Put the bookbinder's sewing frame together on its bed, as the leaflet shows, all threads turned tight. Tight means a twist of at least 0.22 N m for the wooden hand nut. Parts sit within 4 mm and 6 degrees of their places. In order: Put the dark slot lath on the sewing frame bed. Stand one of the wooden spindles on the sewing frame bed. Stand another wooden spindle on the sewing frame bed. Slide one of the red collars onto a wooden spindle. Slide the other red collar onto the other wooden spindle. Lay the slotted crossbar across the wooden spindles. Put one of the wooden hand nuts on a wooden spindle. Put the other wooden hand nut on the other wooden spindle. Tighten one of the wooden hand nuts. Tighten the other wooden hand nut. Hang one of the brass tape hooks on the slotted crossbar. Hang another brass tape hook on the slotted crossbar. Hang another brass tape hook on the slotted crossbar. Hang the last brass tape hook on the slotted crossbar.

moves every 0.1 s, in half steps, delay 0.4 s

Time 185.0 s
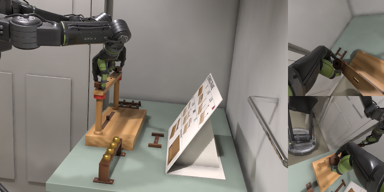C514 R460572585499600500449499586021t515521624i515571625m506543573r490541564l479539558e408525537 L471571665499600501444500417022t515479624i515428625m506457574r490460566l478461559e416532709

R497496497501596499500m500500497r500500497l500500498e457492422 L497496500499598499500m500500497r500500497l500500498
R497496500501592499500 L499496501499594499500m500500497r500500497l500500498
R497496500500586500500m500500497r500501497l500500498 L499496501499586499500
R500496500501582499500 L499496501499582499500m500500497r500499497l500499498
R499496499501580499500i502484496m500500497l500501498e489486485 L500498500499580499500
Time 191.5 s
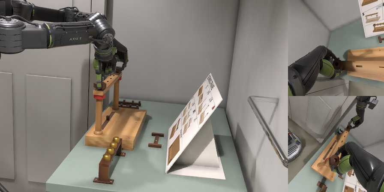C514 R460573585499600499511501599021t514520624i515570625m506544570r490540562l479539556e401527520 L470572665498600501405499470021t516479624i515430625m506456570r490459562l479460556e408525722

R499498499500576500500t502507499m500500497l500501498 L497496500499578499500t499494499i501507499
R499496501500578500500i501493499m500501498r499501499 L497496500499578499500t499494499i501506499m500499499r499499499
R499496501500582500500t501511498i501490498l500501499 L500498500499580499500t499496499i501505499
R500498500501582499500t501513497i501488497r500501499l500501499 L500498500497580500500t499497499m500500502r500500502l500500501
R500498500500582500500r500501499 L499498499497582500500t499496499i500505499m500501503l500500502
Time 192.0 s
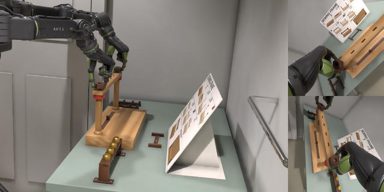C514 R460573585499600500582501558022t515520624i515570625m506544564r490541558l479540552e394520510 L470572665499600502415498553022t516480624i515429626m506456565r490459557l479460552e396522733

R499498499499590501500t502511498i501489498r500501499 L497498497500590500500t499491499i500508498
R499498499500594500500t502512498i501488498r500501499e541500571 L497498495500594500500t499486498i501513497m500500499r500499500e555508444
R499498499500576500500t502513498i501488497 L497498495499576499500t500483497i502516496r500499498l500499499
R499498499499550501500t502512498 L497496497499550499500t500484497m500499498l500499498
R496498499499536501500t502510499i502491498 L494496497500536500500t500487498i503514497m500499498r499499498
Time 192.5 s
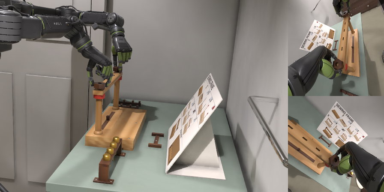C514 R460573585499600500599501483022t515520624i515570625m506545563r490542556l478541551e401520520 L471572666499600501477499597022t515480624i515430625m506456567r490459559l478459554e403525727

R494498497499534501500t502509499 L496498496500534500500t499489498i502512497m500499498
R496498499501534501500t502510498i501491498 L497498497501534499500t499490498i501511498l500500499
R497498500501532501500 L497498497501534499500t499491498i501510498r500500499
R499498499499528501500 L498498496500528500500i501509498e522490469
R499498499500524500500t502511498i501489498e508492524 L497498497501524501500t499491499
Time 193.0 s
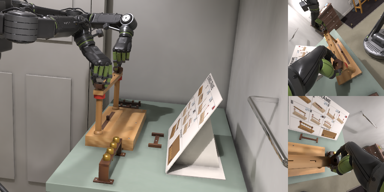C514 R460573585499600500578500437022t515520624i516570625m506545563r490543556l478541551e407521532 L471572665499600500527501596022t515480624i515430625m506455564r490457557l478458552e412526717

R497498500500520500500t502513498i502487497 L496498499501522501500t499489498
R496498499500520500500e508486524 L496498496500520500500t500487498i502511498
R497498500500520500500 L497498497500520500500t500486498
R497498500500520500500t502509498i502490498e505488521 L497498497500520500500t500489498i501509498
R499498499500512500500t501503499i500496499 L497498497500512500500t500496499i500503499
